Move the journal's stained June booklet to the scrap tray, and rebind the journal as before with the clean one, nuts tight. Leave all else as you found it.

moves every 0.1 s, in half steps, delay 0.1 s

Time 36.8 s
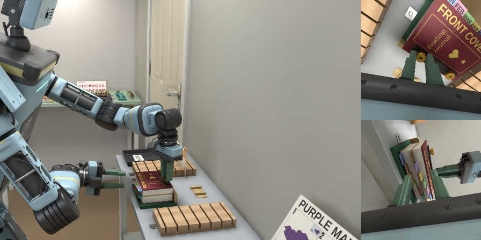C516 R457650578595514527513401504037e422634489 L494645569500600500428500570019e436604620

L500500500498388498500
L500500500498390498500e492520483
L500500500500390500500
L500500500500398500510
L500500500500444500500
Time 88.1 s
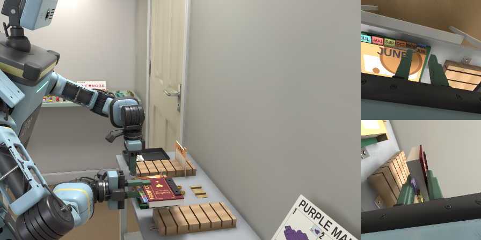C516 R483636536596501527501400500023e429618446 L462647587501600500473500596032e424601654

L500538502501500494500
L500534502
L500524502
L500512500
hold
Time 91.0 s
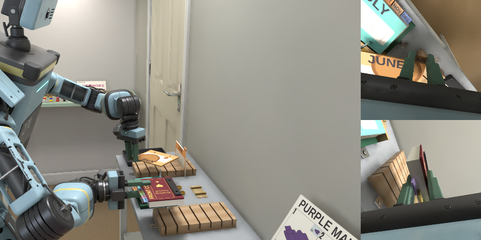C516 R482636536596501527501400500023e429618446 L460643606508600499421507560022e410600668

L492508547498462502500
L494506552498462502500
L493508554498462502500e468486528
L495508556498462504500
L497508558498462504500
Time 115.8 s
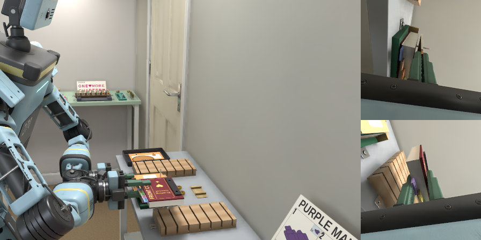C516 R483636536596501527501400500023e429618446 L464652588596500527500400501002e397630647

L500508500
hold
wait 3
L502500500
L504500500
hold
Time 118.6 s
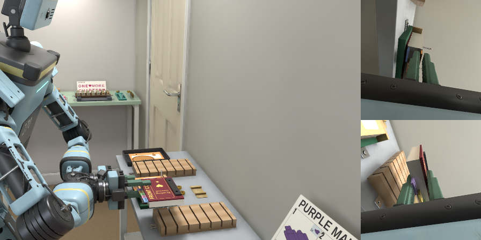C516 R483636536596501527501400500023e429618446 L464654588596500527500400501012e397631646

hold
L494500499
L480498496
L467496494502500502500
L458490497503500508503
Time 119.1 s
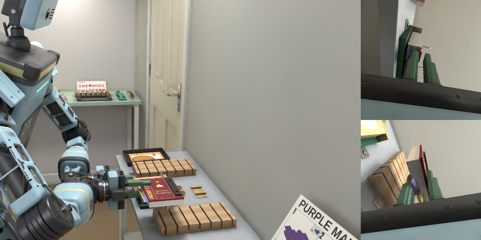C516 R483636536596501527501400500023e429618446 L461654587596500527500400500011e396631646

L455490504504502517500e471502521
L458496515505504527500e464498532
L469500522504506533519
L482500528502506534500
L500500532501508536500
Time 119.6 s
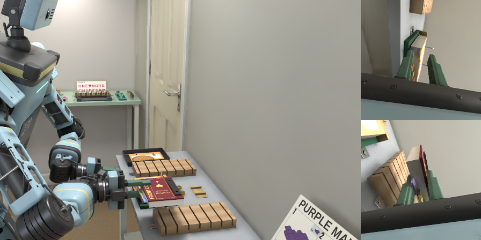C516 R482636536596501527501400500023e429618446 L451653590595521524522403497033e389631652

L514496532498510536500
L526490533496510534500
L538488533494508533500
L548486532492508535500
L555484529492508535500e533438538
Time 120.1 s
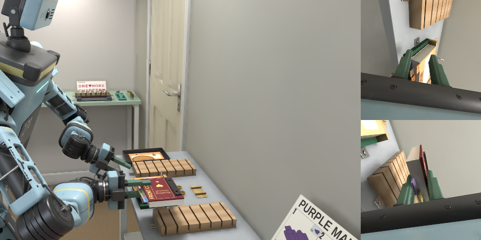C516 R483636536596501527501400500023e429618446 L458651599585551515552415496033e391620665

L561482526490508535500e541438529
L568482523489508537500
L568484517489506537500
L571482513490504535500
L572486505492504535500
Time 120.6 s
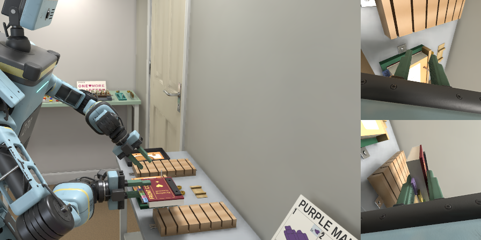C516 R483636536596501527501400500023e429618446 L476646605564577503577436498033e401605672

L571488499493504537500
L567492492493502537500
L562494486495502538500
L557498477498500536500
L552502470500498536500
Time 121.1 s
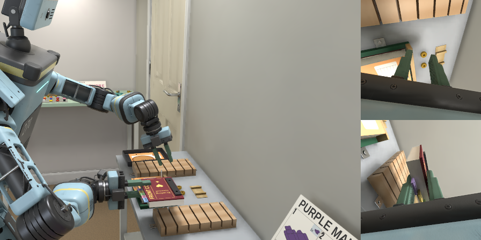C516 R483636536596501527501400500023e429618446 L494643603534594497594466499033e419598662

L547506466501498536500
L539508463504498535500
R500498504 L529510465504496529500
R496498516500500500500 L517508474503496521500
R494496533498500502500 L510506487502478512500
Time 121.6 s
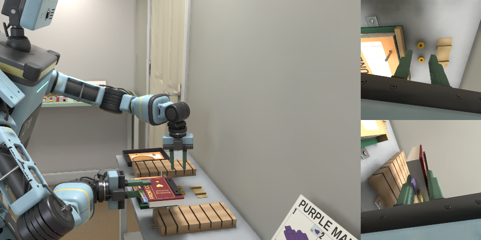C516 R483636537596501527501400500023e429618447 L504645593503600499600497500033e436593638

R489494557498500504500e516516550 L504504497501436504500
R487492575497500506500e518520569 L500502500500404500500
R485492585497500508500e516522579 L500500502500392498500
R485492589497500508500e512520584 L500500502500390498500
R483490589497500508500e509518588 L500500500500390498500
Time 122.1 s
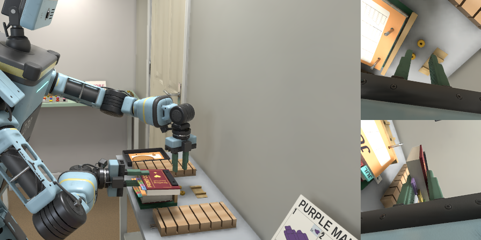C516 R479635555596507527507400502023e433623461 L505646592500600500575500566033e438593631

R483490589497498508500e505514587 L500500500500390500500
R483492589497498508500e503510587 L500500500500392500500
R486494583497500506500e500506585 L500498500500392498500
R487500575497500506500e495504576 L498502500500390500500
R489506555e493504556 L500500500500390500500
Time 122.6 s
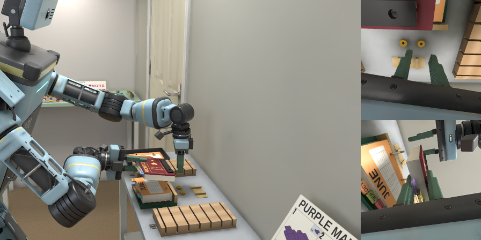C516 R476634578595516527515401504023e434626485 L505646592500600500482500598033e437597629

R493514527500500502500 L500500498500392500500e497510492
R497516508 L500500498500392498500
L500498500500390498500
L498500500500412500500
L500500500500454500500
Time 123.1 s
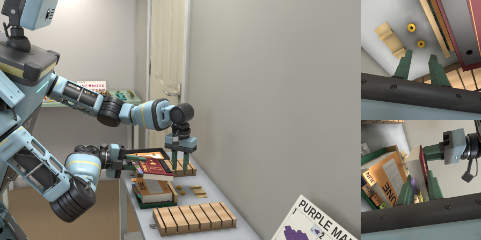C516 R474637584595518527517402504023e432627493 L505646592500600500407500538033e436601627

hold
hold
hold
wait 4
R500502500
R500506500
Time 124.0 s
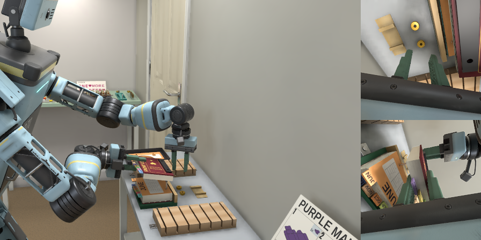C516 R474637584595518527517402504023e432627493 L505646592500600500404500527033e436602626

R498508500
R498508500
R500510500
R500510500
R498510500
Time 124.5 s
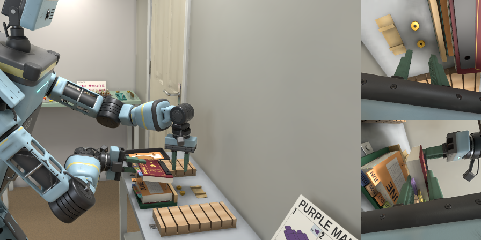C516 R474639584595518527517402504023e431628493 L505646592500600500404500527033e436602626

R498508500
R500508500
R500510500
R498510500
R498512500
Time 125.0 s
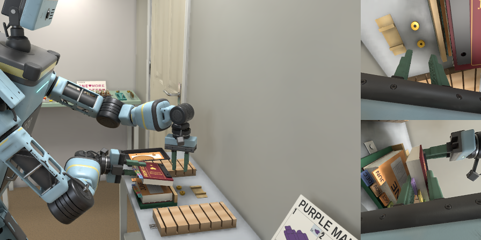C516 R474642584595517527517401504023e431628493 L505646592500600500404500527033e436602626

R500510500
R498510500
R498508500
R498510500
R500510500
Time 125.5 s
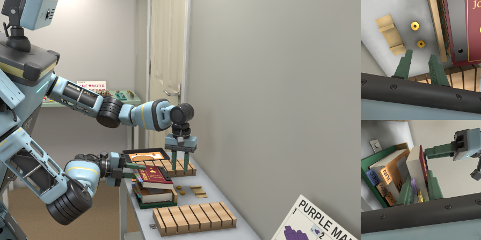C516 R474644584595517527517402504023e430629493 L505646592500600500404500527033e436602626

R500510500
R500508500
R498508500
hold
hold
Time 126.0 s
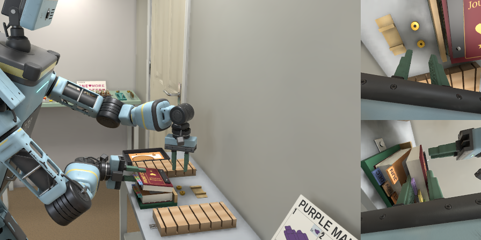C516 R474647584595517527517401504023e429630493 L505646592500600500404500527033e436602626

hold
hold
hold
hold
hold
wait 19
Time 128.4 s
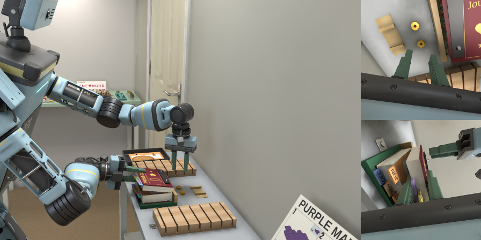C516 R474648584595517527517402504023e429630493 L505646592500600500404500527033e436602626

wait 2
R500500498500500500510
R500500498500500500503
R500500500500500500506
R494498497 L500512500
R489494495498500502510 L500526500
R479492491 L498548500
R475494491500500502500e499500494 L498564502
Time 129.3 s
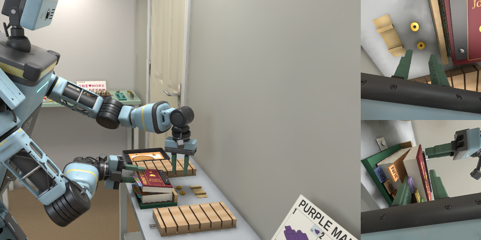C516 R473647583595518527517402505033e429630492 L505650592500600500404500527033e436603625

R472498495 L498562502
R476498497500500498500 L500546500
R482500500 L500534500
R492500499500500498500 L500524500
L500516500
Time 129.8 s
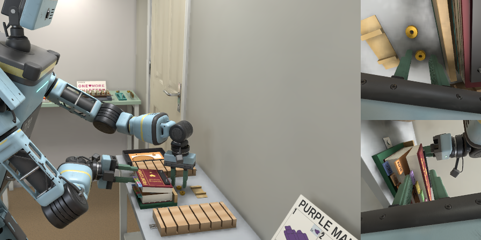C516 R467647582595518527517402505033e427631491 L505663593500600500404500527033e434607623

hold
hold
L500498500500500500467
hold
hold
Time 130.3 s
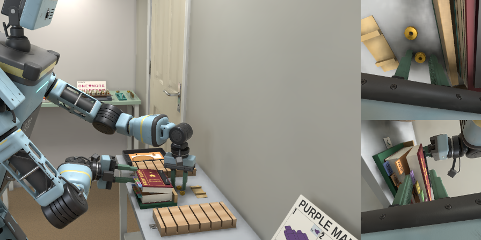C516 R467647582595518527517402505033e427631491 L505664593500600500404500527025e433607622

hold
hold
hold
R500504500500500498503 L500486500500490500500
R500512500 L502468498500478500500
R500516500502500496500 L502440498500474500500e508482513
